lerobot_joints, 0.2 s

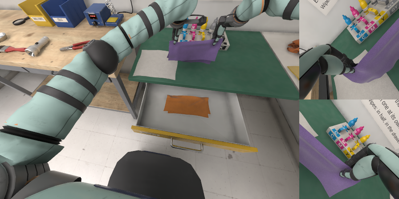R joints 119 54 -106 68 -97 55 -160, 721 -200 952, -1 0 -100, 99 12 -1, 0, tips 13 31 106, 19 41 105, 4 39 106. L joints 101 19 -51 54 76 -102 86, 698 -18 953, -2 0 -100, -100 -7 2, 0, tips 11 -43 104, 19 -49 107, 3 -60 103. Torso joints 151. Base. Head 10 46. Camera 201 10 1244, 48 12 -87, 17 -98 -5
{"right_j1.pos": 119.0, "right_j2.pos": 54.4, "right_j3.pos": -106.4, "right_j4.pos": 68.5, "right_j5.pos": -96.7, "right_j6.pos": 54.8, "right_j7.pos": -160.0, "right_grip.pos": 0, "right_thumb_x.pos": 13.5, "right_thumb_y.pos": 30.5, "right_thumb_z.pos": 105.5, "right_index_x.pos": 18.5, "right_index_y.pos": 40.8, "right_index_z.pos": 105.1, "right_middle_x.pos": 3.6, "right_middle_y.pos": 39.2, "right_middle_z.pos": 105.7, "left_j1.pos": 100.9, "left_j2.pos": 18.6, "left_j3.pos": -50.8, "left_j4.pos": 54.2, "left_j5.pos": 75.6, "left_j6.pos": -101.9, "left_j7.pos": 85.8, "left_grip.pos": 0, "left_thumb_x.pos": 11.1, "left_thumb_y.pos": -42.6, "left_thumb_z.pos": 103.6, "left_index_x.pos": 19.2, "left_index_y.pos": -48.8, "left_index_z.pos": 107.2, "left_middle_x.pos": 3.2, "left_middle_y.pos": -60.0, "left_middle_z.pos": 103.2, "t1.pos": 151.2, "forward.pos": 0.0, "left.pos": 0.0, "turn_left.pos": 0.0, "pan.pos": 10.0, "tilt.pos": 45.9}

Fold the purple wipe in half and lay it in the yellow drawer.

{"right_j1.pos": 119.0, "right_j2.pos": 54.4, "right_j3.pos": -106.4, "right_j4.pos": 68.5, "right_j5.pos": -96.7, "right_j6.pos": 54.8, "right_j7.pos": -160.1, "right_grip.pos": 0, "right_thumb_x.pos": 15.9, "right_thumb_y.pos": 62.3, "right_thumb_z.pos": 90.0, "right_index_x.pos": 14.7, "right_index_y.pos": 21.7, "right_index_z.pos": 94.4, "right_middle_x.pos": 4.4, "right_middle_y.pos": 28.4, "right_middle_z.pos": 99.2, "left_j1.pos": 100.8, "left_j2.pos": 18.8, "left_j3.pos": -50.8, "left_j4.pos": 54.4, "left_j5.pos": 75.6, "left_j6.pos": -102.0, "left_j7.pos": 85.8, "left_grip.pos": 0, "left_thumb_x.pos": 16.6, "left_thumb_y.pos": -68.6, "left_thumb_z.pos": 89.6, "left_index_x.pos": 15.3, "left_index_y.pos": -24.0, "left_index_z.pos": 96.0, "left_middle_x.pos": 3.2, "left_middle_y.pos": -59.6, "left_middle_z.pos": 103.1, "t1.pos": 151.2, "forward.pos": 0.0, "left.pos": -0.3, "turn_left.pos": 0.0, "pan.pos": 10.0, "tilt.pos": 45.9}
